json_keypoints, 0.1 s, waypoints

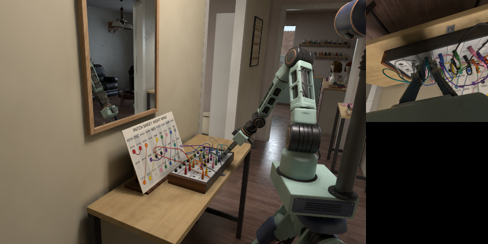R 278 -401 883, 54 -23 -81, 38 92 -1, 11. Base. Camera 409 964 1450, 8 -96 -28, -100 -9 3
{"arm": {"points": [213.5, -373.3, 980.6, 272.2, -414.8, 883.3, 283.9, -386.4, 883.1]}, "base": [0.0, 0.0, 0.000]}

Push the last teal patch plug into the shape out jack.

{"arm": {"points": [214.0, -374.5, 969.8, 272.4, -409.8, 870.6, 280.0, -391.4, 870.5]}, "base": [0.0, 0.3, 0.000]}
